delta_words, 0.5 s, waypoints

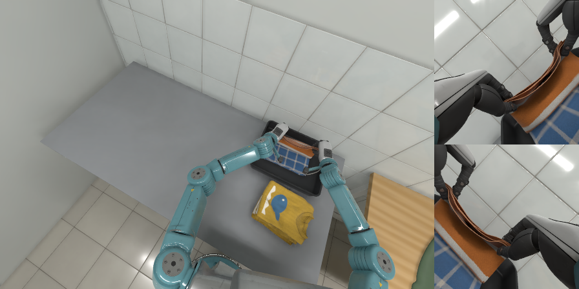R 529 802 436, 14 84 53, 21 -55 81, 1, tips 16 36 125, 21 52 126, 4 51 126. L 372 801 511, 34 84 43, -52 55 -65, 0, tips 16 -35 125, 24 -49 125, 3 -50 126. Base. Camera 1692, 6 88 47, 100 -7 0

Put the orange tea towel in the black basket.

R left 13 down 31 near 26 tipnear 3 tipleft 1 close 1t500513496i499491497m500495498 L left 13 down 32 near 26 tipnear 3 tipleft 2t501476491i496513495m501508496 B500500500
